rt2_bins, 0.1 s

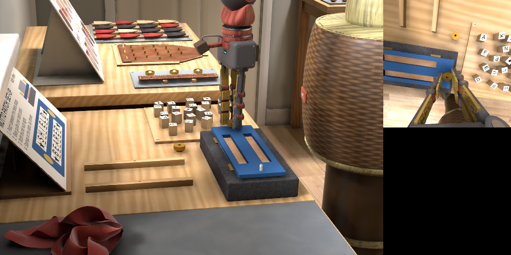R 401 232 69, 0 0 -100, 35 -94 0, 25. Camera 527 1555 555, -2 -93 -36, -100 2 1

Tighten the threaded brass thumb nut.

0 128 128 128 128 128 128 216
